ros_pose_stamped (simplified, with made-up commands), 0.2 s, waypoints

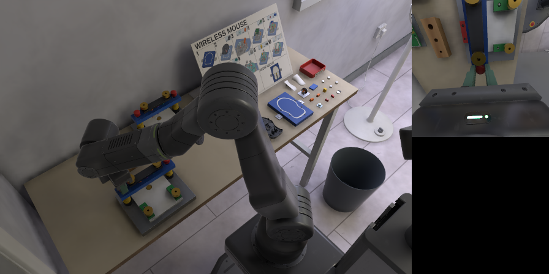R 429 298 116, 0 0 -100, -100 -1 0, 21. Base. Camera -125 396 945, 51 -38 -77, -62 -79 -2
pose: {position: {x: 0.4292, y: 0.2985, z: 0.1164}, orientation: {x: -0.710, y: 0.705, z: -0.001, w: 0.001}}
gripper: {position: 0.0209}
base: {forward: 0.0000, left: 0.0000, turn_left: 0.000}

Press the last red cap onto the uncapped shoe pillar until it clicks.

pose: {position: {x: 0.4292, y: 0.2986, z: 0.1167}, orientation: {x: -0.709, y: 0.705, z: -0.002, w: 0.001}}
gripper: {position: 0.0359}
base: {forward: 0.0001, left: -0.0001, turn_left: 0.000}
